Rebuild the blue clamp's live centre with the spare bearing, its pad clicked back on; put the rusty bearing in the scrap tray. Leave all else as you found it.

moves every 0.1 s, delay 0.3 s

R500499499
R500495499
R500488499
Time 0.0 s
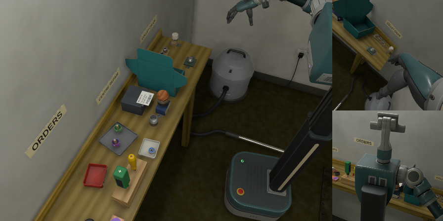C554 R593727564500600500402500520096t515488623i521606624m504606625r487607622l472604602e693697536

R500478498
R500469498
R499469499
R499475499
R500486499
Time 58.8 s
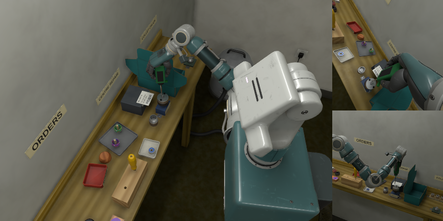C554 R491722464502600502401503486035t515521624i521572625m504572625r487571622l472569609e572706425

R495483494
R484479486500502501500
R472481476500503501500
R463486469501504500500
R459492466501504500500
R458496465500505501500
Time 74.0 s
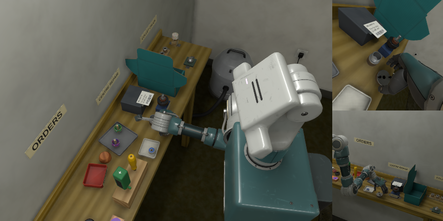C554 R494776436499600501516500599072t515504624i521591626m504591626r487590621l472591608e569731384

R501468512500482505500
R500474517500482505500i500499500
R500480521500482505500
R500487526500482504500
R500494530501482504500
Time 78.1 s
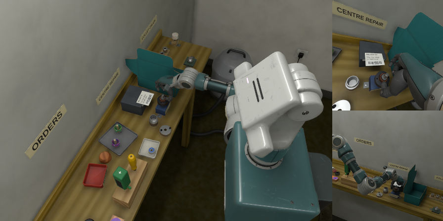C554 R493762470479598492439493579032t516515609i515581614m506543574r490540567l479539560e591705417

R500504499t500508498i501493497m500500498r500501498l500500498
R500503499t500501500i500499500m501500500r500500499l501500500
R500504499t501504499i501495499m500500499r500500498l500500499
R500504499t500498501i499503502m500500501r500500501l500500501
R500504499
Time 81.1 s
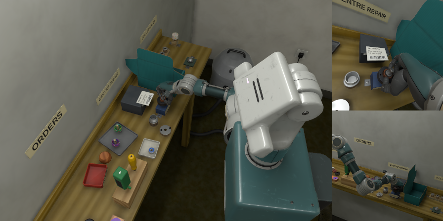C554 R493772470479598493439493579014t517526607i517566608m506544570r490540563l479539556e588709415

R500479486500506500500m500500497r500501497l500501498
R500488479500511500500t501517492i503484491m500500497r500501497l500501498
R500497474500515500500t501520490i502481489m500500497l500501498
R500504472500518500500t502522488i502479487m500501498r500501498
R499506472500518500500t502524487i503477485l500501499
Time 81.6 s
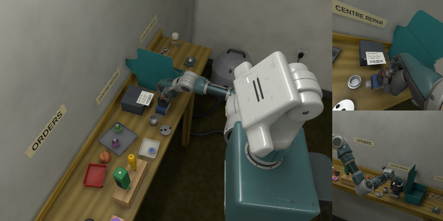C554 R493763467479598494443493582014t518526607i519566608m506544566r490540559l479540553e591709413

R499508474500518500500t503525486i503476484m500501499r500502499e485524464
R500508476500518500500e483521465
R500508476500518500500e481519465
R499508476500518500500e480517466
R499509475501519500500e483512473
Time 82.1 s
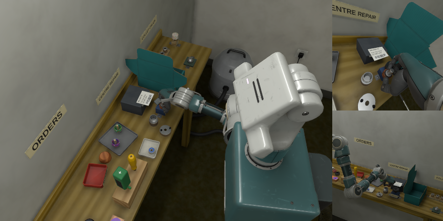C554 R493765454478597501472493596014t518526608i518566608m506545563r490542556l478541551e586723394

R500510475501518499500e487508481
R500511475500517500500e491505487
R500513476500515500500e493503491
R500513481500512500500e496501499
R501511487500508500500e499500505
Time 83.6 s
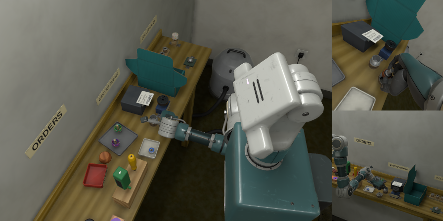C554 R493777435482598509521495598014t519526608i518566608m506545563r490543556l478541551e575731377

R500508498e499500501
R500506498
R500506499
R501506499
R501508499
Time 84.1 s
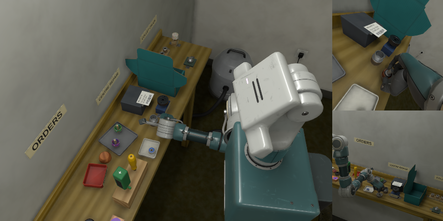C554 R492783434484599506520498598014t519526608i518566608m506545563r490543556l478541551e574731381

R501508499
R501508498
R501508498
R501507499
hold
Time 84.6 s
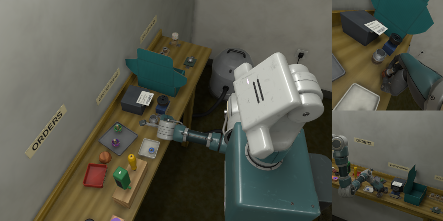C554 R492785434484599506521498598014t518527607i518566608m506545563r490543556l478541551e574731381

R501504499
hold
hold
hold
hold
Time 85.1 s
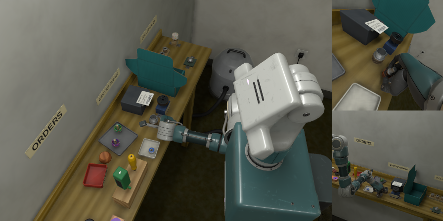C554 R492786434484598506521498598014t518526607i518566608m506545563r490543556l478541551e573731381

hold
R501495498t499523487i504478487
R501486498500499499500t499520489i504481489
R496476500500494500500t499517491i503483491
R492471500500488500500t500515492i503484492
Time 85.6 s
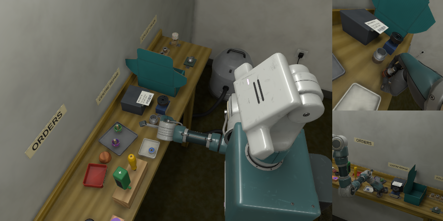C554 R492786434484598506521498598014t518526607i518566608m506545563r490543556l478541551e573731381

R487475501500483500500t499514492i503485492e507492524
R482482502500481500500t500513493i502486493e504491527
R479489504500481500500t500512493e500492526
R478493503500481500500t500512494i502487494e498492524
R479496502500481500500t500511494e498491525
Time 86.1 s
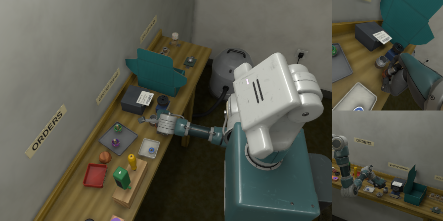C554 R488775435484599503502498600014t516527607i518566609m506545562r490543556l478541551e576729386

R480497503500481501500e498490525
R480500503500481501500e497489525
R481502503500482500500i502488494
R481504503500482500500
R481507502500481500500
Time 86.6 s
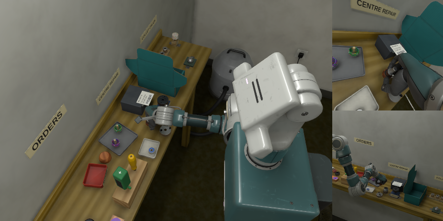C554 R476773436483599497468498595014t516527607i517566609m506545562r490543556l478541551e575725399

R483512502500481501500
R486516502500481501500
R489520502500481500500
R493523501500482500500
R496522501500486500500
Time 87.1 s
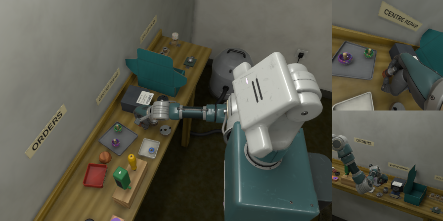C554 R466778438485598491438497578014t516527607i517566609m506545562r490543556l478541551e571719410

R499520500500491500500
R500514499500495501500
R501510499
R502505499
hold
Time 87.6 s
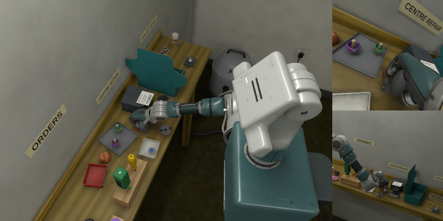C554 R463789438488599488420498560014t516527607i517566609m506545562r490543556l478541551e566714418

hold
hold
R501500499t500505498i501494498
Rt500501500i500499500
Rt500499500i500501500
Rt500498500i500502500
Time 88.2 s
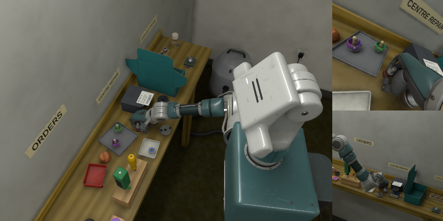C554 R463791438487598488420497560014t516527607i517566608m506545562r490543556l478541551e566715418

Rt500497500i500502500
Rt499497500i499503500
Rt499495500i499506500m500499505r500500503l500500502
Rt500497499i500504499m500500505r500499504l500499503
Ri500502499m500499506r500498507l501498506
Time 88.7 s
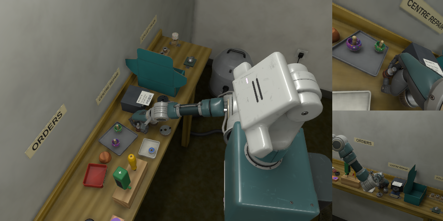C554 R463791438487598488420497560017t516524607i517568608m506545562r490543556l478541551e566715418

R500498498m500497508
R500492498m500498509r499500504l500500503
R501485499m500500508r500500502l500500502
R501479499m500503505r500500502l500500502
R501476498m500502500e505489511
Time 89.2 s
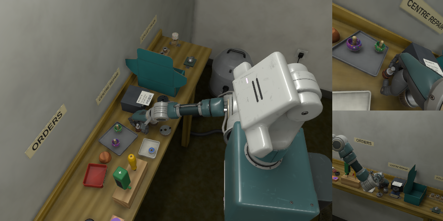C554 R463790438487598488420497560022t516520606i517573608m506542571r490541563l479539557e566715418

R502473496m500501498e507488511
R505472491501500499500r500500501e509490508
R512481478503500498500e514498498
R519492465504500497500
R525503455505500495500
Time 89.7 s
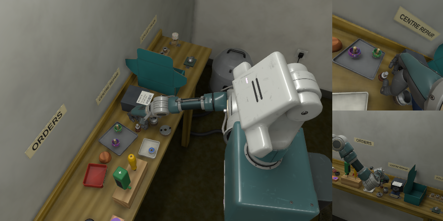C554 R464779438487598488420497560023t516520606i517573608m506544575r490541565l478540559e569711421

R526508452506500495500
R525512453506500495500
R522514458505500496500
R516515470504500497500
R510513482502500498500
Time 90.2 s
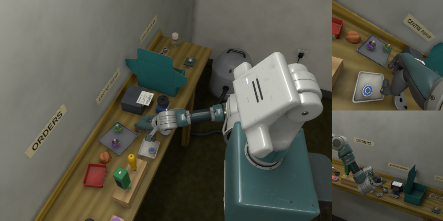C554 R473777421494600496420497560023t516520606i517573608m506544575r490541566l478540559e578714414

R505508492
R501503498
hold
hold
R496501502
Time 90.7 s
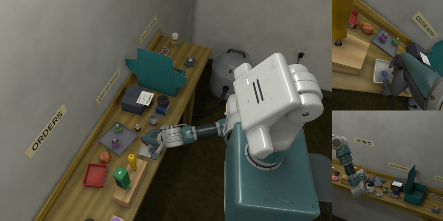C554 R481783408498600501420498560023t516520606i517573608m506544575r490541566l478540559e583719403

R491503506
R487506510e486501508
R487509510
R492509506
R497508502
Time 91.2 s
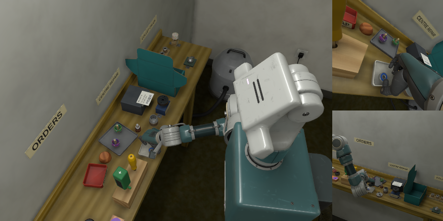C554 R479784410498600501420498560023t516520606i517573608m506544575r490541566l478540559e581720404

R500505500
R499502500
R497501502
R494501504t501500501
R493501505
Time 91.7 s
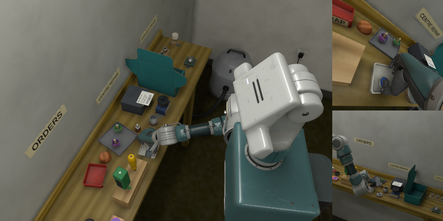C554 R475788412498600501420498560023t516521605i517573608m506544575r490541566l478540559e577721405

R494501504t501500502
R497499502
R500496500
R505496496
R510496492
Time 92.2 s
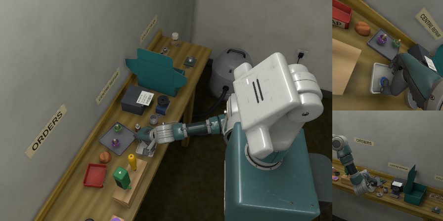C554 R472788415498600501420498560022t517521606i517573608m506544575r490541566l478540559e574721406

R513498489t500500499
R512499490
R507499494
hold
hold
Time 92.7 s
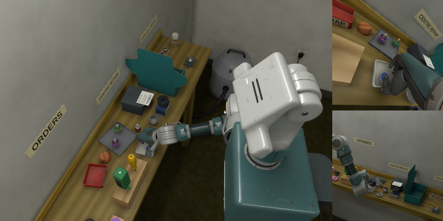C554 R476786412498600501420498560022t517521607i517573608m506544575r490541566l478540559e577721405

hold
R501503498
R501505497
R501506497
R500506498
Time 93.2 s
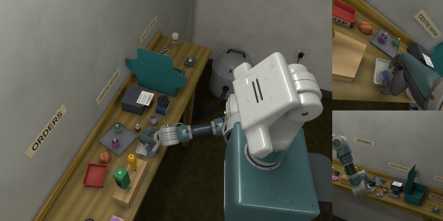C554 R477786411498600501420498560022t517521606i517573608m506544575r490541566l478540559e579720404

hold
hold
Rt500499502
hold
Rt500501502i500497500
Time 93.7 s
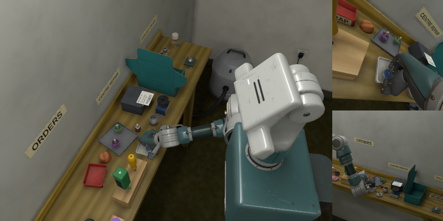C554 R478788410498600501420498560022t516522605i517573608m506544575r490541566l478540559e579721403

Rt501507501i501492500
R501504501t501503501i500499500m500500499
Rt501504500i500497499m500500498r500500499l501500499
Rt501507499i501494497m500500497r500500497l501500497
R500503500t501509498i502491496m500500497
Ri501493497m500500497r500500497
Rt501506500i501494498m500500497r500500497l500500498
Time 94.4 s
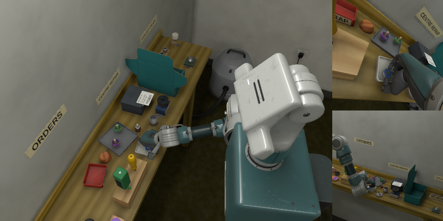C554 R478788411498600501420498560015t517526605i517569607m506544574r490541565l479540559e579721403

Rt501503501i501495499m500500497l500500498
Rt501503501i501495499m500500497r500500497l500500498
Rt501503501i501494499m500500497r500500497l500501498
Rt501504500i501493498m500500497l500501498
Rt501504500m500500497r500501498l500501498
